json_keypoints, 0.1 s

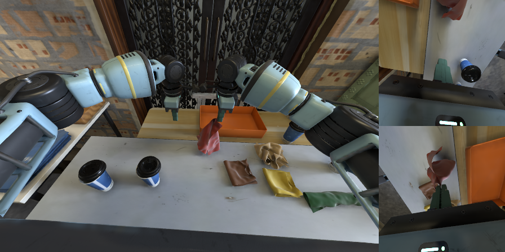R 575 -105 269, 0 1 -100, 100 0 0, 2. L 575 88 264, 0 0 -100, -100 1 0, 0. Base. Head 3 45. Camera 161 4 629, 71 4 -71, 5 -100 0
{"right": {"points": [575.0, -105.9, 388.7, 563.7, -105.0, 268.8, 585.4, -105.0, 268.7]}, "left": {"points": [574.4, 87.1, 383.9, 564.6, 87.8, 263.9, 584.6, 87.6, 263.9]}, "base": [0.0, 0.0, 0.000], "head": [0.054, 0.786]}

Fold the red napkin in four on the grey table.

{"right": {"points": [575.1, -105.9, 388.8, 562.4, -105.0, 268.8, 586.8, -105.1, 268.7]}, "base": [-0.1, -0.2, 0.000]}
